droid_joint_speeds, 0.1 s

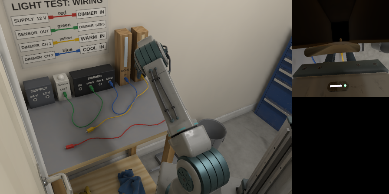R joints 50 60 -36 66 51 48 -47, 356 -665 904, 23 -27 -93, -75 -66 1, 28. Torso joints 521. Base. Camera 183 407 1616, 10 -78 -62, -98 -19 8

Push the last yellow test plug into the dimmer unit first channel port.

[-0.08, -0.34, 0.04, 0.42, -0.05, -0.04, -0.29, 0.75, 0.001, 0.000, 0.000, 0.00]
